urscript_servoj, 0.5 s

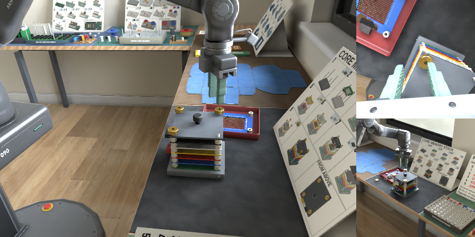R joints -21 56 56 0 68 165, 686 166 908, 0 0 -100, 59 -81 0, 35. Torso joints 453. Base. Camera 789 -516 1241, -26 83 -50, 96 27 -4
servoj([-0.3596, 0.9782, 0.9802, 0.0021, 1.1833, 2.8714])
rq_move(173)
set_torso([0.453])
set_base([0.000, 0.000, 0.0000])

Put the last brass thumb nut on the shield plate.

servoj([-0.5418, 0.9441, 1.1593, -0.0026, 1.0415, 2.5788])
set_base([0.000, 0.000, -0.0002])
